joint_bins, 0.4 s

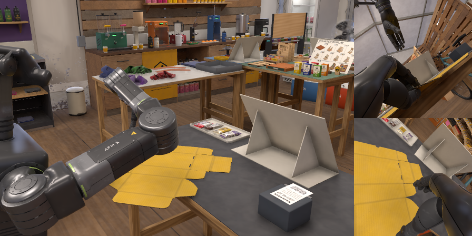R joints 114 5 -79 87 67 -97 78, 523 72 223, 0 0 -100, 100 0 0, 96, tips 15 -12 123, 21 106 124, 4 106 125, -13 107 122, -28 104 102. L joints 12 71 -51 129 77 35 -38, 404 155 22, 73 -51 -45, -33 33 -89, 0, tips 16 -35 123, 21 -48 125, 3 -48 123, -12 -47 122, -28 -49 109. Torso joints 187. Base. Camera -70 -869 643, 58 74 -32, 78 -62 -2

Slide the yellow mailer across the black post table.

128 128 128 128 128 128 128 255 128 128 128 128 128 128 128 128 128 128 128 128 128 128 128 119 88 132 140 194 137 24 0 128 128 128 128 128 128 128 128 128 128 128 128 128 128 128 128 128 128 128
